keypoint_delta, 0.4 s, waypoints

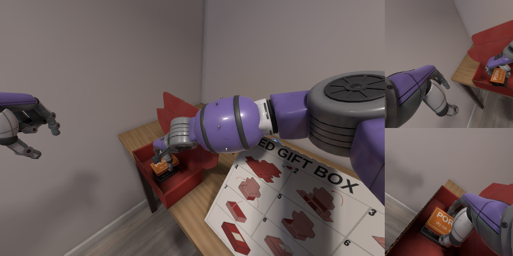R -102 401 364, -1 100 6, -64 -5 76, 51, tips 15 12 124, 20 78 126, 4 78 126, -12 79 121. L -307 187 228, -1 99 14, 8 14 -99, 30, tips 15 -16 125, 15 -78 126, 6 -43 74, -10 -40 66. Base. Head 6 34. Camera 471, 0 56 83, 100 0 0

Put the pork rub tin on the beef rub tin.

R500532499491499513510500490t502525496i500486498m500490498r500498500 L500500500500500496499498504t500501500i500500500m500500500r500500499 B500500500
